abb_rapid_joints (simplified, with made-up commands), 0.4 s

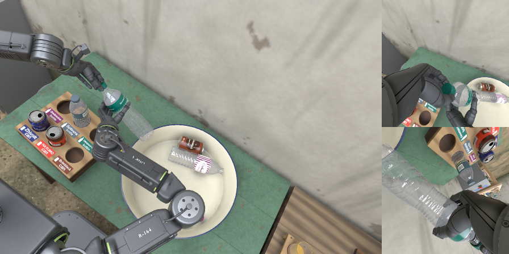R joints 90 33 -87 127 25 -61 -48, 527 25 320, 99 10 7, -4 78 -63, 51, tips 13 9 105, 18 72 106, 4 72 106, -10 72 103, -23 78 90. L joints 142 40 -116 108 109 -65 123, 502 85 398, 9 -69 -72, -66 -58 47, 23, tips 13 -21 104, 17 -57 105, 3 -56 105, -11 -51 102, -24 -53 92. Torso joints 664. Base. Camera 141 -340 1119, 50 14 -86, 54 -82 18
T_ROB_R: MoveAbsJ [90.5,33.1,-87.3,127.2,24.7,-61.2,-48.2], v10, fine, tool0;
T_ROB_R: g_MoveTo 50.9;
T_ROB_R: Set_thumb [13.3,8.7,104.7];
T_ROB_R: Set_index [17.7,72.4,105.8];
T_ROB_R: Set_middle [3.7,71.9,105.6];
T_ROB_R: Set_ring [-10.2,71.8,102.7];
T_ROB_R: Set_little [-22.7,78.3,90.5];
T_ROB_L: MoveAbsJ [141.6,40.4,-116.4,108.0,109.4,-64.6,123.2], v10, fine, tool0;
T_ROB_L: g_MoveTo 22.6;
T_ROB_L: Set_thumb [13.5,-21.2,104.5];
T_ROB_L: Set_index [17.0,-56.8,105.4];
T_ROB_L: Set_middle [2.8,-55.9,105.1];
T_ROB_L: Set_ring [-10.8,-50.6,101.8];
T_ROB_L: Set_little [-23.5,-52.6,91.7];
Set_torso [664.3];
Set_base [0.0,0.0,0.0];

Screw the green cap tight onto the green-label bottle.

T_ROB_R: MoveAbsJ [90.5,33.0,-87.3,127.0,24.8,-61.2,-48.3], v10, fine, tool0;
T_ROB_R: g_MoveTo 36.0;
T_ROB_R: Set_thumb [13.1,32.2,101.7];
T_ROB_R: Set_index [17.4,61.6,105.5];
T_ROB_R: Set_middle [4.2,63.3,104.3];
T_ROB_R: Set_ring [-10.1,66.2,101.8];
T_ROB_R: Set_little [-22.5,77.6,91.1];
T_ROB_L: MoveAbsJ [146.4,34.4,-120.4,110.9,103.2,-66.1,132.8], v60, fine, tool0;
T_ROB_L: g_MoveTo 7.5;
T_ROB_L: Set_thumb [13.4,-47.2,95.4];
T_ROB_L: Set_index [17.0,-38.9,98.4];
T_ROB_L: Set_middle [3.6,-47.2,102.0];
T_ROB_L: Set_ring [-10.9,-51.2,101.8];
T_ROB_L: Set_little [-23.5,-53.3,91.7];
Set_base [-0.1,-0.1,0.0];
